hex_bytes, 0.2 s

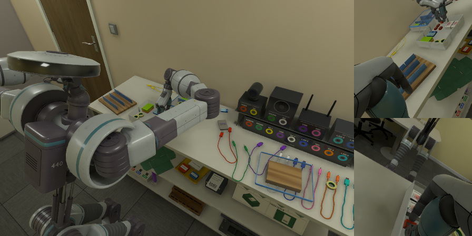R -118 890 1082, 0 100 -1, -64 -1 -77, 1, tips 21 43 154, 24 74 155, 9 55 86. L -684 781 1159, 0 100 -1, -90 0 -43, 45, tips 21 -13 153, 21 -102 155, 9 -55 93. Base. Camera 943, -3 65 76, 100 5 0

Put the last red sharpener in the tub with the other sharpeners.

7FA7FC8C6800800800FFF800800800800800800800800800800800800800800800A05800800800800800800800800800800800800
